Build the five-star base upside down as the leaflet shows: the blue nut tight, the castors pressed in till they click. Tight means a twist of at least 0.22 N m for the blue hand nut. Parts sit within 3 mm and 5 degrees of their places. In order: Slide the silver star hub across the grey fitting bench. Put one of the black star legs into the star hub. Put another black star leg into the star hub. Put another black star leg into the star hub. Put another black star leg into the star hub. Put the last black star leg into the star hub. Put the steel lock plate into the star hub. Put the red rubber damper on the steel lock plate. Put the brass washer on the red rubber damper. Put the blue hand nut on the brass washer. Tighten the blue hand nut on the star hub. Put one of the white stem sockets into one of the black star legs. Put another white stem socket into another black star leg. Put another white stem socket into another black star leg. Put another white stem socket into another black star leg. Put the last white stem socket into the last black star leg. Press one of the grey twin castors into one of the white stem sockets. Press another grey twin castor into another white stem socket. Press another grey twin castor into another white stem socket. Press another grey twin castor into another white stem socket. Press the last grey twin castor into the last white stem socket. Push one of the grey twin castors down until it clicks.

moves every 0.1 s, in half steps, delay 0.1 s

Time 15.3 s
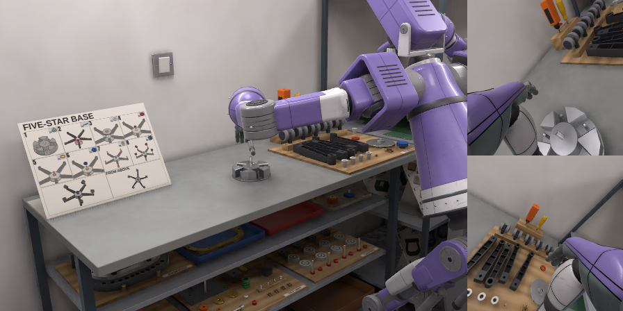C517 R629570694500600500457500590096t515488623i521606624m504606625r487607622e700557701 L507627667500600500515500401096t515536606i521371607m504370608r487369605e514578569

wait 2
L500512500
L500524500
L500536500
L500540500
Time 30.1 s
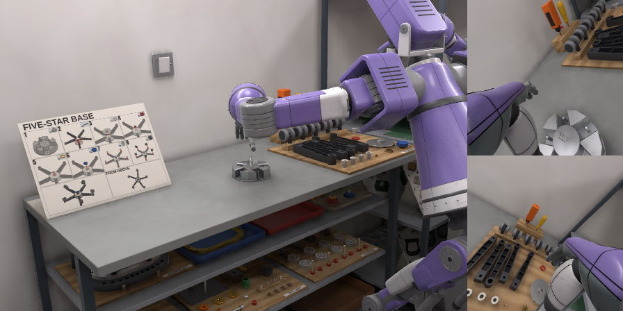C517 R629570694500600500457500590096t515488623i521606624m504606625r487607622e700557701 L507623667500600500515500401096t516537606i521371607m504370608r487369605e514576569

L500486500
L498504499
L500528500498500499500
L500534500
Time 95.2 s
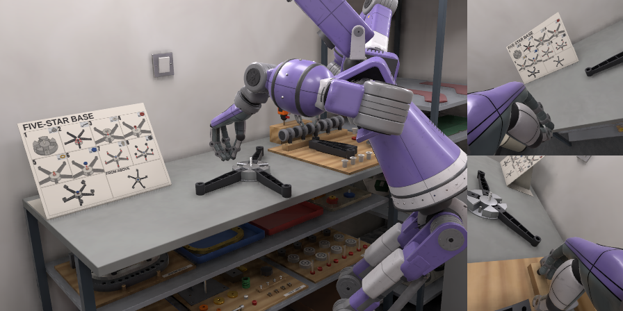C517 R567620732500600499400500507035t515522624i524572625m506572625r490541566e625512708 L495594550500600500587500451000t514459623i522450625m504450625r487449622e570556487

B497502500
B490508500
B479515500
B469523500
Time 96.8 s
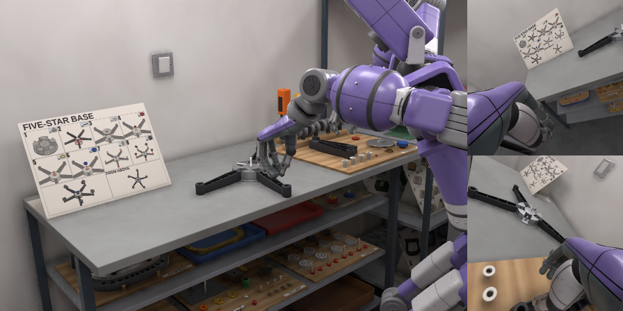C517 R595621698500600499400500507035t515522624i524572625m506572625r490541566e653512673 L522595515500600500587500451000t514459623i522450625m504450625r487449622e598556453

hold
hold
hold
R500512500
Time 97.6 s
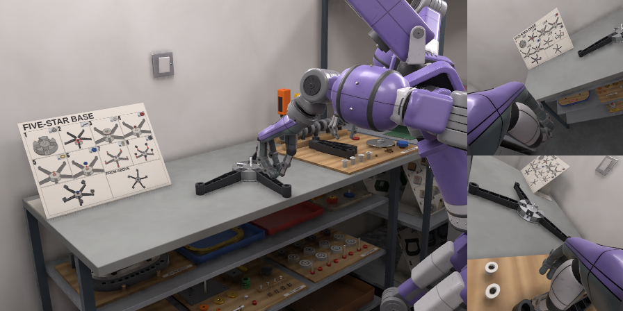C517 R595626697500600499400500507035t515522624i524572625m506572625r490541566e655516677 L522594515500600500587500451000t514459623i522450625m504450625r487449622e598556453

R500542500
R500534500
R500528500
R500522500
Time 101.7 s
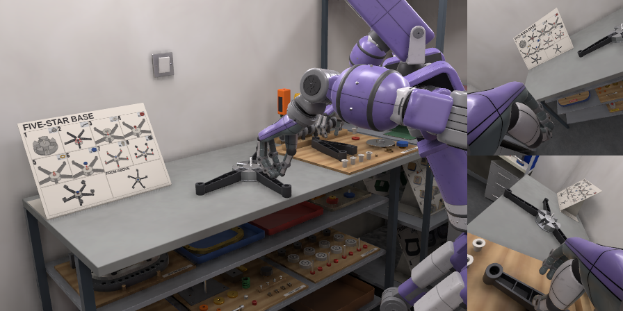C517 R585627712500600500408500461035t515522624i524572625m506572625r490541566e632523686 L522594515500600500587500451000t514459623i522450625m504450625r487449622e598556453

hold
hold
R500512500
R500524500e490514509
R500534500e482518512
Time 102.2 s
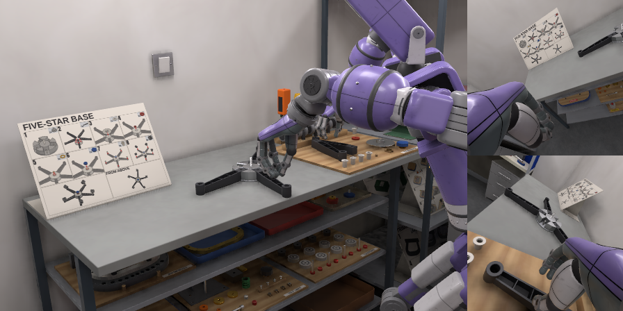C517 R585628712500600500408500461035t515522624i524572625m506572625r490541566e631524687 L522594515500600500587500451000t514459623i522450625m504450625r487449622e598556453

R500538500
R500538500
R500534500e492524514
R500524500e485516509
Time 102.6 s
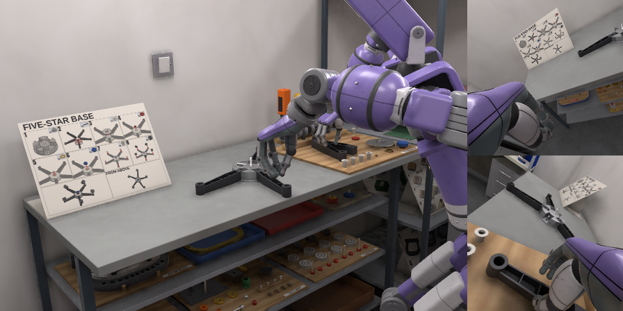C517 R585636712500600500408500461035t515522624i524572625m506572625r490541566e629528690 L522594515500600500587500451000t514459623i522450625m504450625r487449622e598556453

R498518499e487510505
R500510500
hold
hold
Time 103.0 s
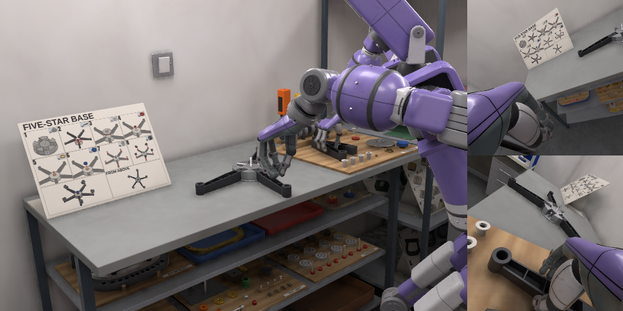C517 R585640712500600500408500461035t515522624i524572625m506572625r490541566e627531691 L522594515500600500587500451000t514459623i522450625m504450625r487449622e598555453

hold
Rt500502500i500497500m500497500
Rt500504500i500495500m500495500
Rt500504500i500495500m500495500
Rt500504500i500495500m500495500
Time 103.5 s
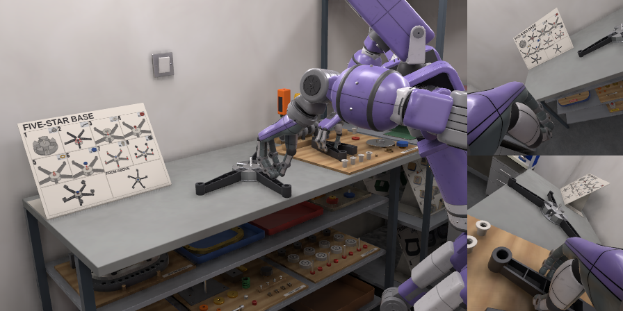C517 R585640712500600500408500461031t515524624i524569625m506569625r490541566e627531691 L522594515500600500587500451000t514459623i522450625m504450625r487449622e598555453

Rt500504500i500495500m500495500
Rt501500500i500499500m500499500
Rt501512497i499495498m500495497r500500499
Rt502524492i498490496m500490495r500500497
R500498500t503531488i498486495m500486493
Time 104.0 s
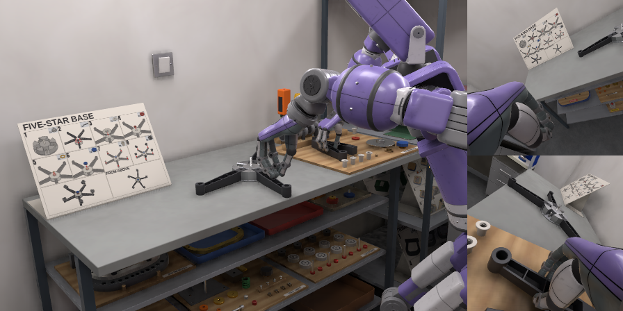C517 R585640712500600500408500461025t515525624i524565625m506566626r490541566e627531691 L522594515500600500587500451000t514459623i522450625m504450625r487449622e598555453

R500488500r500500497
R501474498500498500500t503529489i498485495m499485494r500500497
R502460494500494500500
R505450487498486499500r500500497
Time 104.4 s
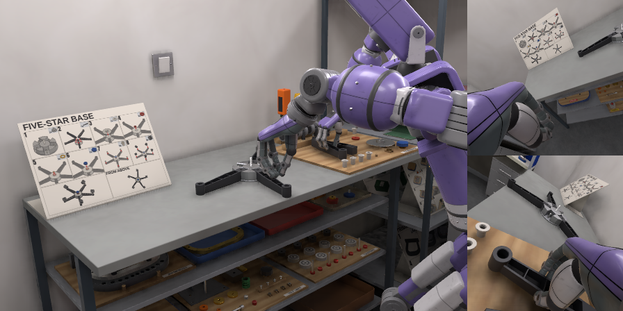C517 R585638712500600500408500460022t515528624i523565625m507566625r490541562e627529690 L522594515500600500587500451000t514459623i522450625m504450625r487449622e598555453

R511452474498472499500
R517462466498458499500r500501497
R519478460498454499500
R518490462497454497500
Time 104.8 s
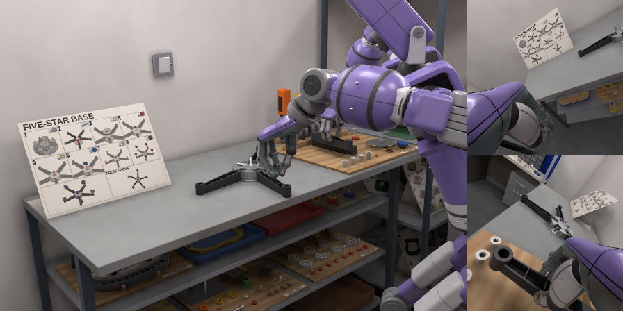C517 R587629707500600499417500444022t515528624i523565625m506565625r490541559e625522686 L522594515500600500587500451000t514459623i522450625m504450625r487449622e598555453

R517498466497460497500r500501498
R514500473498468499500
R510500481498478499500
R507500488498484499500
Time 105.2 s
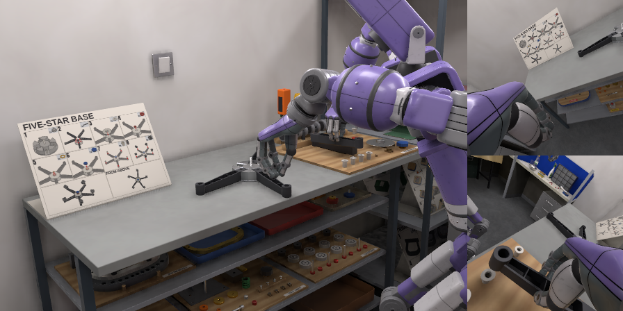C517 R591627700502600498437500423022t515528624i523565625m506565625r490542556e623521685 L522594515500600500587500451000t514459623i522450625m504450625r487449622e598555453

R503500493
hold
hold
hold
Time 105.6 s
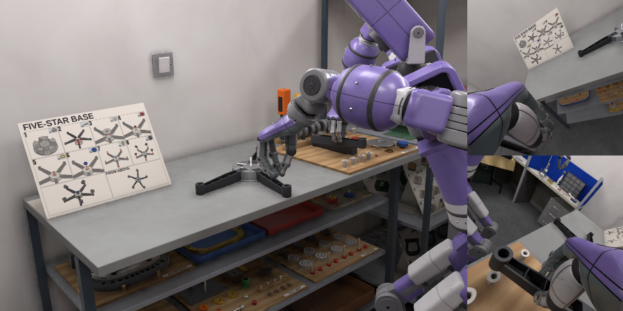C517 R592628698502600497442499418022t515528624i523565625m506565625r490542556e623521685 L522594515500600500587500451000t514459623i522450625m504450625r487449622e598555453

B504501504
B516504515
B532508531
Rt502529489i499485495r500501500 B544512544
B552515552
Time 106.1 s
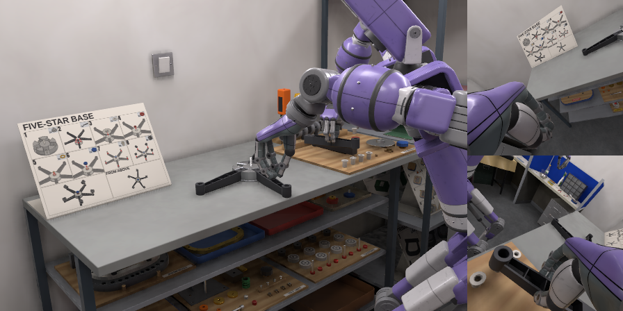C517 R581627697502600497445499416022t515528624i523565625m506565625r490542556e612521684 L520594511499600500589501454000t514459623i522450625m504450625r487449622e597555451

B551515550
B543513542
R504498500502500501500 B527508528
B511503512
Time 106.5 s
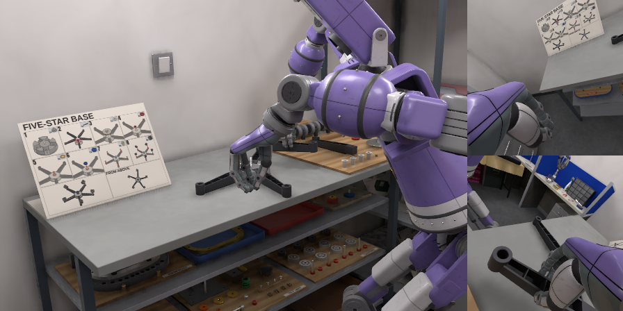C517 R541628686503600498458499409022t515528624i524565625m506566625r490543556e575521679 L506595494500600500595500467000t514459623i522450625m504450625r487449622e593555446

hold
R506498502
hold
hold
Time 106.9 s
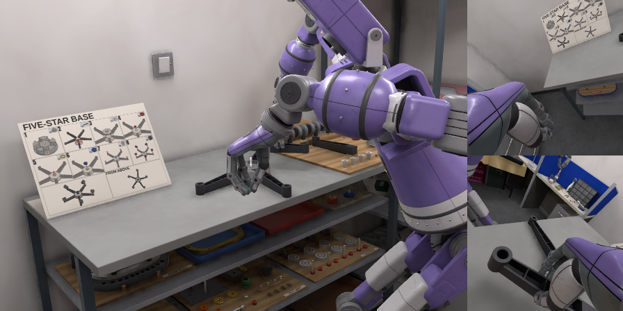C517 R537627685503600499460500408022t515528624i524565625m506566625r490543556e570521677 L506594491500600500595500469000t514459623i522450625m504450625r487449622e592555445

hold
hold
R503500499500498500500
R505500493500492500500
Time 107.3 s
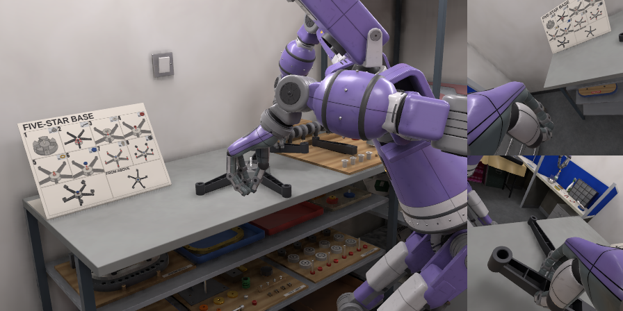C517 R537627685503600499460500408022t515528624i524565625m506566625r490543556e570521678 L506594491500600500595500469000t514459623i522450625m504450625r487449622e592555445

R508498486500484500500
R516498478501472498500
R523500473499462497500
R526500465499454497500e463490475
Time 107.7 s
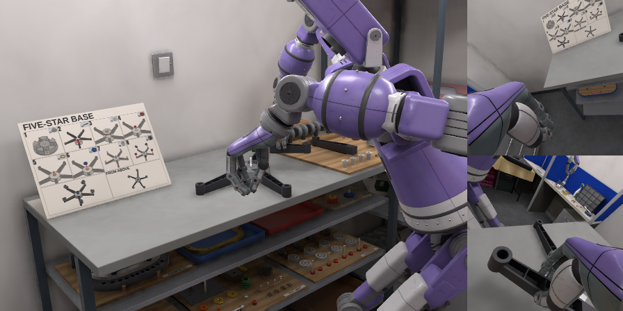C517 R539627682503600499471500404022t515528624i524565625m506566625r490543556e569520677 L506594491500600500595500469000t514459623i522450625m504450625r487449622e592555445

R528500460499450497500e443484460
R526504463501454498500e440488457
R521508470499462497500e451496466
R514516482499478497500e466506483
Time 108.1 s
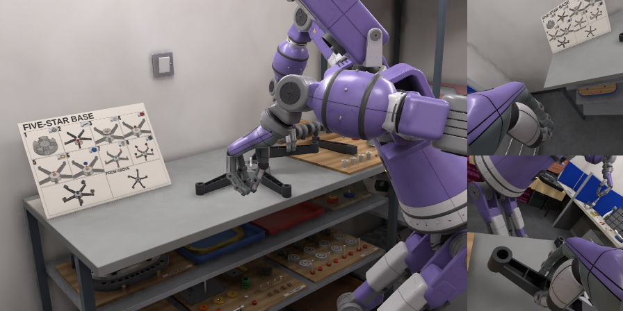C517 R544628675505600500504500400022t515528624i524565625m506566625r490543556e560518670 L506594491500600500595500469000t514459623i522450625m504450625r487449622e592555445

R506520492501490498500
R501514498
R500504500500498500500
hold
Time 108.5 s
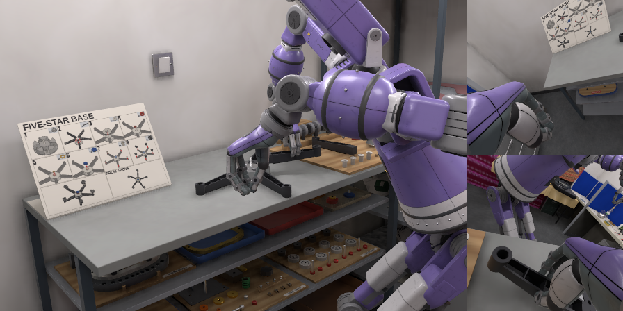C517 R546631672506600501514500401022t515528624i524565625m506566625r490543556e555519668 L506594491500600500595500469000t514459623i522450625m504450625r487449622e592555445

hold
hold
R499502502499502502500
R500506504498502506500
R500508504
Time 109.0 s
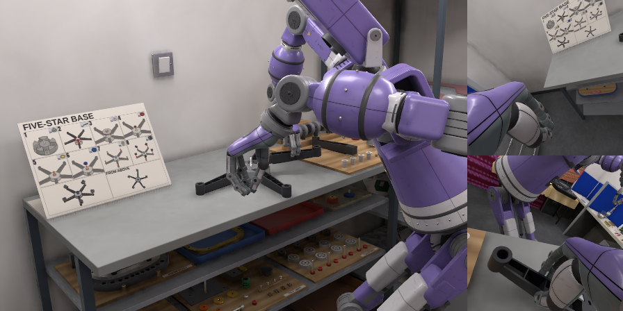C517 R546631673506600500514500401022t515528624i524565625m506566625r490543556e555520669 L506594491500600500595500469000t514459623i522450625m504450625r487449622e592555445

R499508502
R498508499
R500508500
R500510500
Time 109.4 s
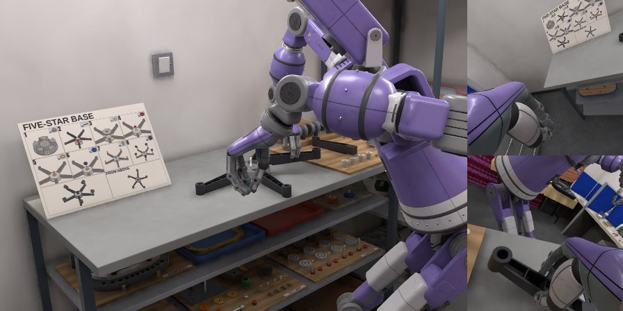C517 R546633673504600500514499401022t515528624i524565625m506566625r490543556e556521671 L506594491500600500595500469000t514459623i522450625m504450625r487449622e592555445

R500510500
R500510500
R500508500
R500510500
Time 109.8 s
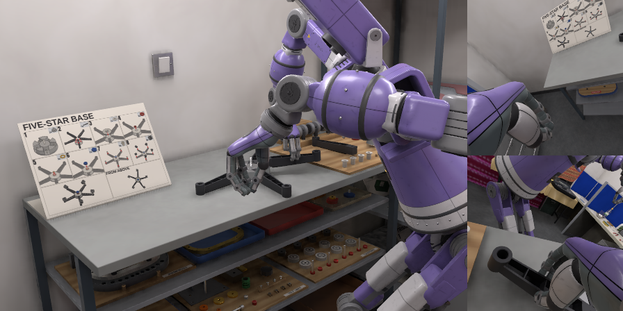C517 R546635673504600500514499401022t515528624i524565625m506566625r490543556e556523672 L506594491500600500595500469000t514459623i522450625m504450625r487449622e592555445

R500510500
R500510500499500502500
R502510501
R502512501498500504500
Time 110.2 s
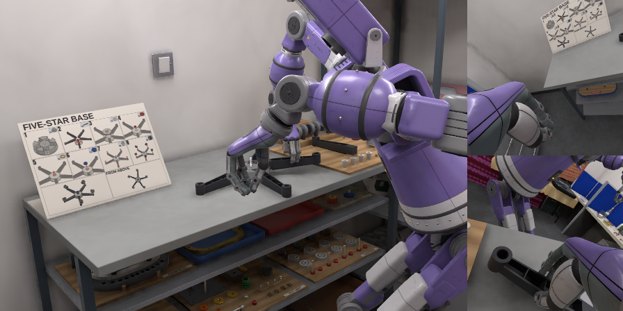C517 R546638673503600499514499401022t515528624i524565625m506566625r490543556e555524673 L506594491500600500595500469000t514459623i522450625m504450625r487449622e592555445

R500512500
R501512498
R503510499501500503500
R502510501500500504500
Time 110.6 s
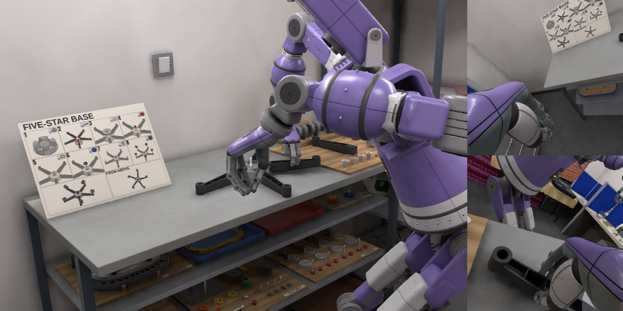C517 R546640673502600499514498401022t515528624i524565625m506566625r490543556e556526675 L506594491500600500595500469000t514459623i522450625m504450625r487449622e592555445

R500510500t504529489
R500508500499500502500
hold
hold
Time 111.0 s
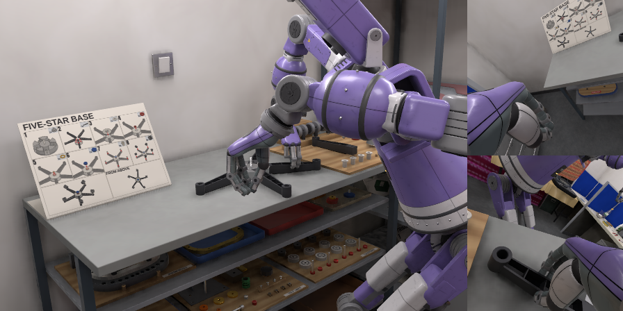C517 R546642673500600499514499401022t515528624i524565625m506566625r490543556e557528676 L506594491500600500595500469000t514459623i522450625m504450625r487449622e592555445

Rt503528490i498486496
R500500500t501514496i499493498m500493497
Rt500499500i500501500m500500501
Rm500501500
Rt500499500i500502500m500502500
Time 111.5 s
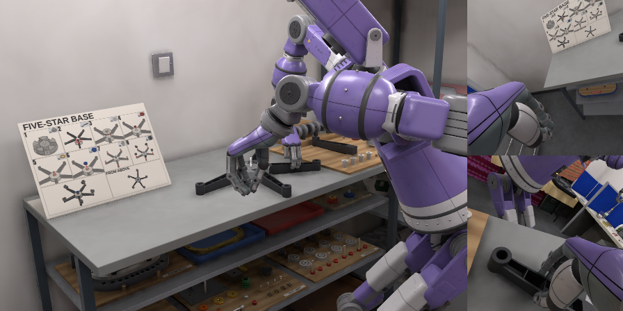C517 R546643673500600499514499401025t515526624i524566625m507567626r490543556e557528676 L506594491500600500595500469000t514459623i522450625m504450625r487449622e592555445

Rt500499500i500502500
Rt500498500i500503500m500503500
Rt500495500i500504500m500504500r500498504
Rt500497500r500497506
Ri500502500r500497507
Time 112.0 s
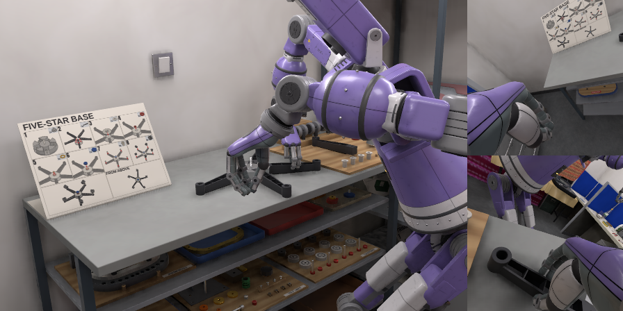C517 R546643673500600499514499401033t515522624i524570625m507571626r490542558e557528676 L506594491500600500595500469000t514459623i522450625m504450625r487449622e592555445

Rr500499506
R500492500
R500478500
R503462503r500500501
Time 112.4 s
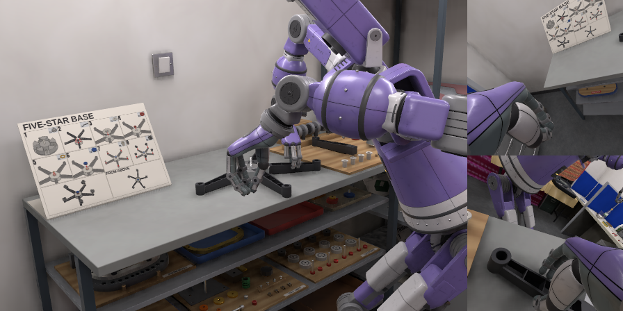C517 R546641673500600499514499401035t515521624i524571625m507572626r490540565e557527676 L506594491500600500595500469000t514459623i522450625m504450625r487449622e592555445

R508450508500504500500e512462477
R521444522500514500500
R538450542500524500500
R555464560500534500500e561484515
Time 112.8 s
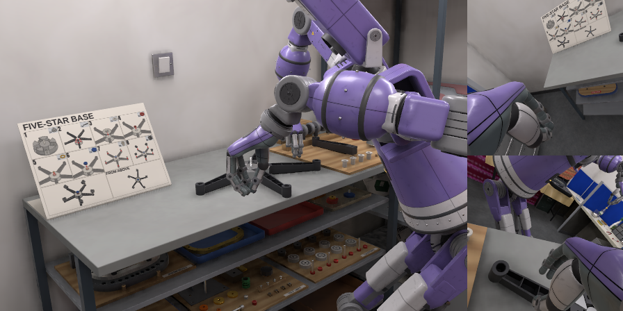C517 R549631676499600499508499400035t515521624i524571625m507572626r490540566e560520672 L506595491500600500595500469000t514459623i522450625m504450625r487449622e592556445

R565482571500540500500
R568496575501542498500
R567500572501542498500
R570500575501544498500
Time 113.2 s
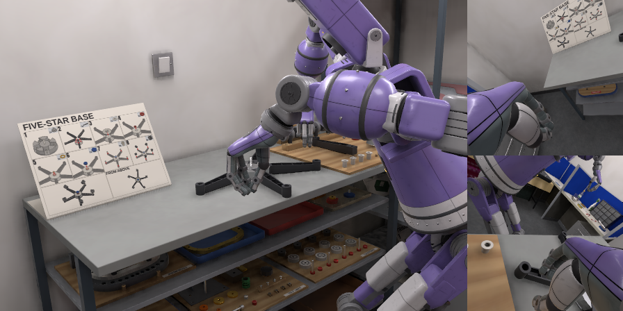C517 R562627691499600499479499402035t515521624i524571625m507572626r490540566e573519677 L506594491500600500595500469000t514459623i522450625m504450625r487449622e592556445

R570500575501544498500
R570502575501542498500
R570502575500542500500
R565502571502540501500
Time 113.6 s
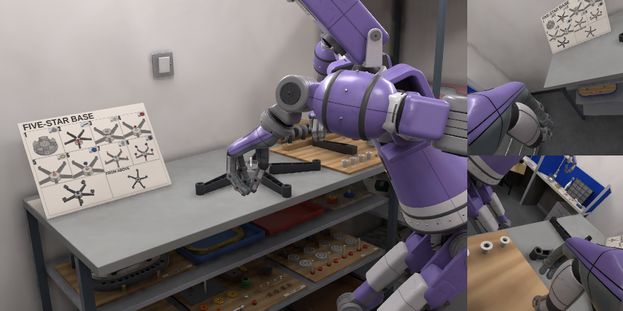C517 R577627707500600499450499414035t515521624i524571625m507572626r490540566e582524683 L506594491500600500595500469000t514459623i522450625m504450625r487449622e592556445

R561500567503538499500
R553500559501534498500
R544500549501528498500
R535502536501522498500
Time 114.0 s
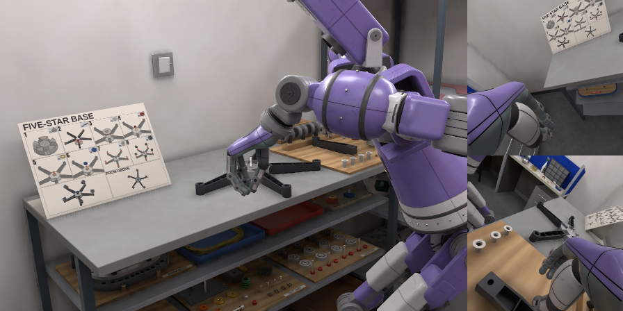C517 R589627720500600499429499430035t515521624i524571625m507572626r490540566e589531688 L506594491500600500595500469000t514459623i522450625m504450625r487449622e592556445

R524502525503516499500
R513500514502508501500
hold
hold
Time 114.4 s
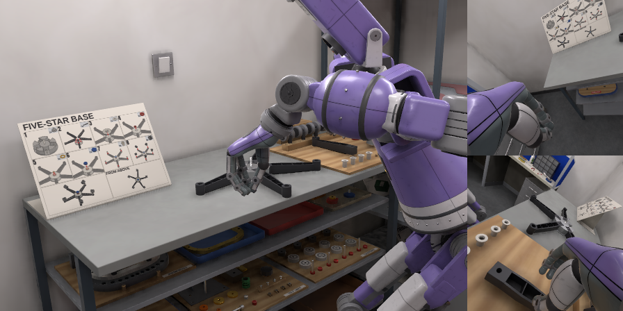C517 R593627725500600500423500437035t515521624i524571625m507572626r490540566e592535689 L506594491500600500595500469000t514459623i522450625m504450625r487449622e592556445

R500502500
R499512502
R499524502500502500500
R499534502
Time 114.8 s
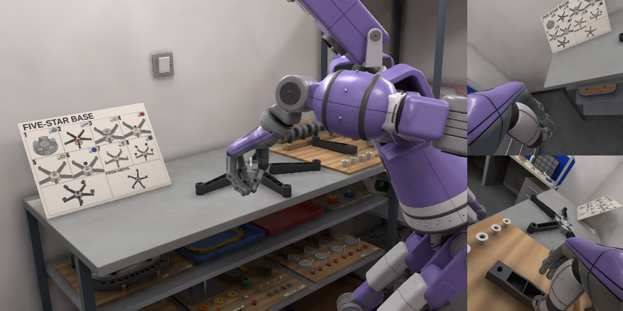C517 R593629725500600500423500437035t515521624i524571625m507572626r490540566e592536690 L506594491500600500595500469000t514459623i522450625m504450625r487449622e592556445

R500540500
R500538500
R498534499
R498524499
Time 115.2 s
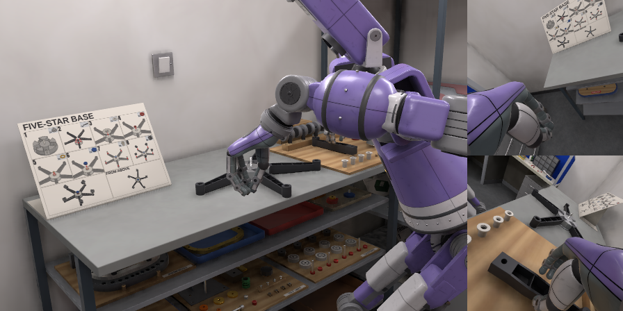C517 R593637725500600500422500437035t515521624i524571625m507572626r490540566e593541692 L506594491500600500595500469000t514459623i522450625m504450625r487449622e592556445

R500518500
R502510501
hold
hold
